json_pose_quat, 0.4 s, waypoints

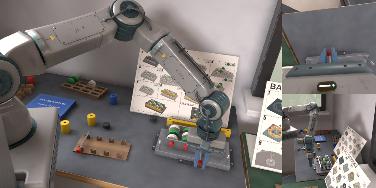R 46 -566 44, 1 0 -100, 43 90 0, 14. Base. Camera -526 -219 648, 85 -20 -50, -19 -98 7
{"arm": {"position": [0.046, -0.566, 0.044], "rotation": [0.004, 0.220, 0.976, -0.001], "gripper": 0.014}, "base": [0.000, 0.000, 0.000]}

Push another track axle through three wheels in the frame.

{"arm": {"position": [0.089, -0.586, 0.045], "rotation": [0.004, 0.219, 0.976, -0.001], "gripper": 0.007}}
